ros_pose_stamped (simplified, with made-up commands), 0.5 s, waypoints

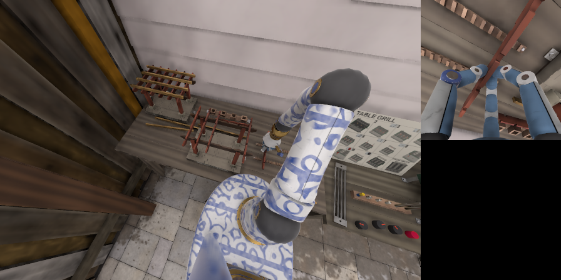R 453 -32 60, 0 0 -100, 1 100 0, 5, tips 0 -14 147, 8 5 145, -6 5 146. Base. Camera 3 170 824, 47 14 -87, 29 -96 0
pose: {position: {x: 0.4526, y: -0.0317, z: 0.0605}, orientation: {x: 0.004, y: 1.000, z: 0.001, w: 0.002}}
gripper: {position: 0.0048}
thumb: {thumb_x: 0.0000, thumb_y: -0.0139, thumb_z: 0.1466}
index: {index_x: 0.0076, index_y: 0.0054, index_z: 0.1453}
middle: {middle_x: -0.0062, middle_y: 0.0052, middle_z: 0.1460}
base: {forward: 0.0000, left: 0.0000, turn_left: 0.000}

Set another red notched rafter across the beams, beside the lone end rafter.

pose: {position: {x: 0.4452, y: -0.0043, z: 0.2346}, orientation: {x: 0.004, y: 1.000, z: -0.019, w: 0.001}}
gripper: {position: 0.0000}
thumb: {thumb_x: 0.0000, thumb_y: -0.0063, thumb_z: 0.1435}
index: {index_x: 0.0015, index_y: 0.0014, index_z: 0.1423}
middle: {middle_x: 0.0008, middle_y: -0.0009, middle_z: 0.1420}
base: {forward: 0.0000, left: 0.0001, turn_left: 0.000}
